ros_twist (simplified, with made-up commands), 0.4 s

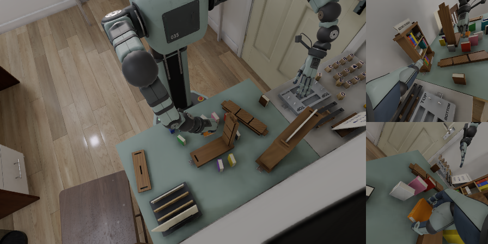R 421 -53 49, 2 2 -100, 14 99 2, 32, tips 13 8 105, 13 68 105, 5 37 55, -8 34 49. L 439 361 141, -19 -26 -95, -81 58 0, 25, tips 46 -87 62, 22 -121 81, 3 -129 86, -15 -122 82. Base. Camera 744 -269 891, -44 14 -89, 47 88 -9

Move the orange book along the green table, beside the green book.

right_twist: {linear: {x: -0.007, y: -0.228, z: 0.091}, angular: {x: 0.12, y: -0.08, z: 0.79}}
right_gripper: {position: 0.017}
right_thumb: {thumb_x: 0.000, thumb_y: 0.000, thumb_z: 0.000}
right_index: {index_x: 0.000, index_y: 0.000, index_z: 0.000}
right_middle: {middle_x: 0.000, middle_y: 0.003, middle_z: -0.005}
right_ring: {ring_x: 0.000, ring_y: 0.001, ring_z: -0.004}
left_twist: {linear: {x: 0.000, y: -0.001, z: 0.000}, angular: {x: 0.00, y: 0.00, z: 0.00}}
left_gripper: {position: 0.025}
left_thumb: {thumb_x: 0.000, thumb_y: 0.000, thumb_z: 0.000}
left_index: {index_x: 0.000, index_y: 0.000, index_z: 0.000}
left_middle: {middle_x: 0.000, middle_y: 0.000, middle_z: 0.000}
left_ring: {ring_x: 0.000, ring_y: 0.000, ring_z: 0.000}
cmd_vel: {linear: {x: 0.000, y: 0.000}, angular: {z: 0.000}}
